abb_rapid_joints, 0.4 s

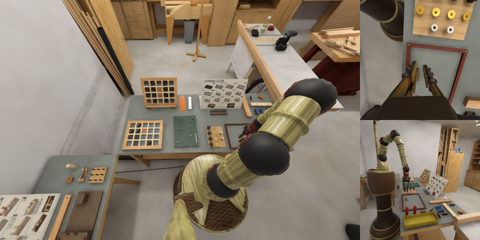R joints 58 20 45 96 1 19 -147, 281 -399 954, 0 1 -100, 100 -4 0, 17. Torso joints 416. Base. Camera 40 170 1891, 49 -11 -87, -22 -98 0
MoveAbsJ [58.2,20.1,45.4,95.9,1.2,18.7,-146.9], vmax, fine, tool0;
g_MoveTo 17.4;
Set_torso [416.3];
Set_base [0.0,0.0,0.0];

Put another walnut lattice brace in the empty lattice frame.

MoveAbsJ [61.7,24.4,44.6,91.4,0.0,19.2,-147.5], vmax, fine, tool0;
